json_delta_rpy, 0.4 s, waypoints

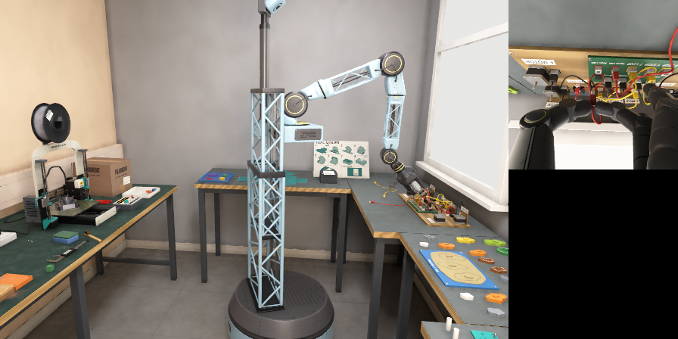R 713 -200 111, 64 -22 -73, 34 94 1, 4, tips 0 -15 158, 30 95 176, 0 12 160, -30 96 176. Base. Camera -506 -1774 635, 19 96 -21, 98 -19 0

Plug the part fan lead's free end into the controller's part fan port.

{"arm": {"position": {"x": 11.2, "y": 5.6, "z": -42.5}, "rotation": {"roll": -1.4, "pitch": -6.8, "yaw": 1.1}, "grip": 0.00, "thumb": {"thumb_x": 0.0, "thumb_y": 18.0, "thumb_z": -11.0}, "index": {"index_x": 0.0, "index_y": -1.0, "index_z": 1.0}, "middle": {"middle_x": 0.0, "middle_y": -27.0, "middle_z": -18.0}, "ring": {"ring_x": 0.0, "ring_y": -0.4, "ring_z": 0.2}}, "base": {"forward": -0.1, "left": 0.0, "turn_left": 0.0}}
